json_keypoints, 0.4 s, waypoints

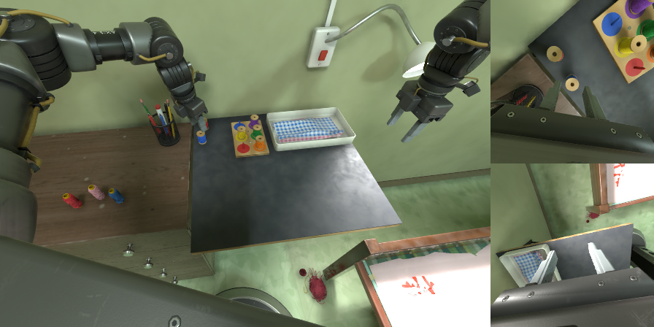R 653 -307 162, 0 0 -100, -93 -36 0, 60. L 625 301 82, 15 -8 -99, -48 -88 0, 42. Base. Camera 124 17 563, 60 14 -78, 23 -97 0
{"right": {"points": [652.4, -307.2, 281.5, 690.2, -292.8, 161.6, 615.3, -322.0, 161.5]}, "left": {"points": [606.5, 311.0, 200.4, 609.8, 274.1, 82.1, 639.7, 328.6, 82.3]}, "base": [0.0, 0.0, 0.000]}

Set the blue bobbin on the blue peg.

{"left": {"points": [605.9, 310.9, 164.4, 609.1, 274.0, 46.1, 639.0, 328.5, 46.2]}, "base": [0.1, 0.0, 0.000]}
